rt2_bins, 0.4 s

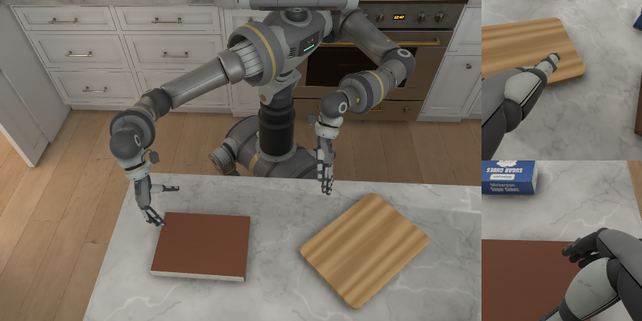R 323 -671 181, 33 54 -78, 41 -82 -40, 81, tips 13 -10 103, 18 89 104, 3 90 105, -11 90 102, -24 88 86. L 470 -307 158, -34 -62 -71, -92 8 38, 24, tips 47 -87 63, 22 -118 85, 3 -129 86, -15 -122 82, -34 -105 70. Camera 892 -830 1020, -52 37 -77, 64 77 -6

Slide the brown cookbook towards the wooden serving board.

0 127 95 93 157 132 81 0 128 128 128 128 128 128 128 128 128 128 128 128 128 128 128 119 87 108 100 144 129 178 128 128 128 128 128 128 128 128 128 128 128 128 128 128 128
